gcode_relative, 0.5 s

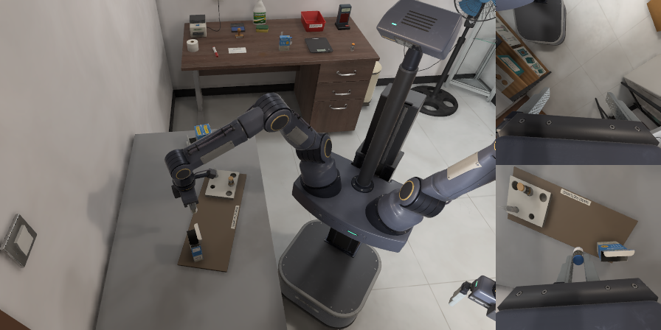R 503 -424 1009, -11 -4 -99, 57 82 -10, 20. L 376 422 1088, 0 0 -100, 0 100 0, 110. Base. Camera 936 131 1930, -55 -40 -73, -59 81 0

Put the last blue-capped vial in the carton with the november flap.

T1 G91 G1 X62.0 Y41.1 Z19.5 A-2.6 B4.1 C-0.4 S16.5
